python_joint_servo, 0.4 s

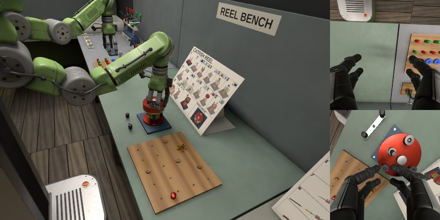R joints -8 2 41 71 119 149 87, 520 -137 128, 0 0 -100, 77 64 0, 23, tips 18 -19 146, 18 20 146, -18 19 147, -18 -19 147. L joints 29 -13 75 55 110 160 -9, 446 401 203, 0 0 -100, -1 100 0, 108, tips 18 62 147, 18 -62 146, -18 -62 147, -18 62 147. Torso joints 794. Base. Camera 229 -758 588, 38 73 -57, 90 -43 6
right.servo_j([-0.136, 0.037, 0.708, 1.231, 2.083, 2.594, 1.522])
right.gripper.move(0.023)
right.move_thumb(0.018, -0.019, 0.146)
right.move_index(0.018, 0.020, 0.146)
right.move_middle(-0.018, 0.019, 0.147)
right.move_ring(-0.018, -0.019, 0.147)
left.servo_j([0.510, -0.223, 1.305, 0.961, 1.917, 2.788, -0.158])
left.gripper.move(0.108)
left.move_thumb(0.018, 0.062, 0.147)
left.move_index(0.018, -0.062, 0.146)
left.move_middle(-0.018, -0.062, 0.147)
left.move_ring(-0.018, 0.062, 0.147)
torso.move(0.794)
base.move(0.000, 0.000, 0.000)

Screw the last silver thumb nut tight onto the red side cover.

right.servo_j([-0.136, 0.038, 0.704, 1.234, 2.083, 2.594, 1.533])
right.gripper.move(0.014)
right.move_thumb(0.018, -0.015, 0.146)
right.move_index(0.018, 0.016, 0.146)
right.move_middle(-0.018, 0.014, 0.147)
right.move_ring(-0.018, -0.014, 0.147)
left.servo_j([0.509, -0.222, 1.305, 0.960, 1.916, 2.788, -0.158])
left.move_thumb(0.019, 0.063, 0.146)
left.move_index(0.018, -0.062, 0.147)
base.move(0.000, 0.000, -0.001)
